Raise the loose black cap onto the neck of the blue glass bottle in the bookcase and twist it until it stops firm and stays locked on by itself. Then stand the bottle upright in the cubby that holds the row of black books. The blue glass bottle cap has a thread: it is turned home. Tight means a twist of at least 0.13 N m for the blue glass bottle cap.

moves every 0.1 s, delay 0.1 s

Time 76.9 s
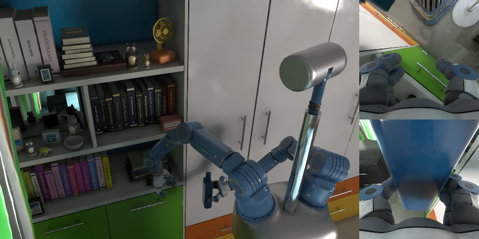C532 R534822578405526482481500598067t500454616i515543617m484543617e634748581 L476811574531595500450516415058t500541616i515460618m485460617e506703549

L478502501505508516500
L479502506505509516500
L480504513505509515500
L481506524505508515500
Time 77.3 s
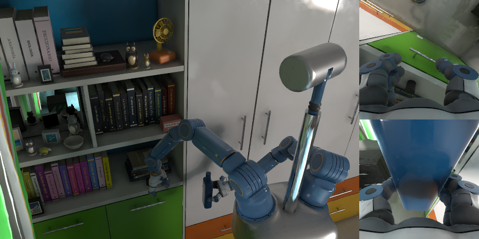C532 R534822578405526482481500598067t500454616i515543617m484543617e634748581 L467812575511599504438510422058t500541616i515460618m485460617e508700551

L483508533504507514500
L488507531503505510500
L493504522503504507500
L496501511502502504500
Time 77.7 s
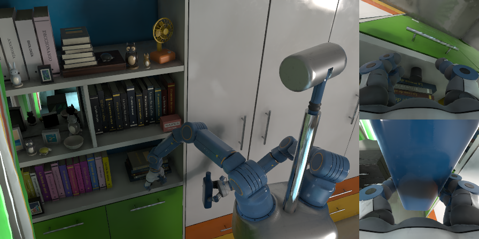C532 R534822578405526482481500598067t500454616i515543617m484543617e634748581 L459815588491599510429501430058t500541616i515460618m485460617e511706554

hold
hold
hold
L495503507t500497500i500503500m500503500
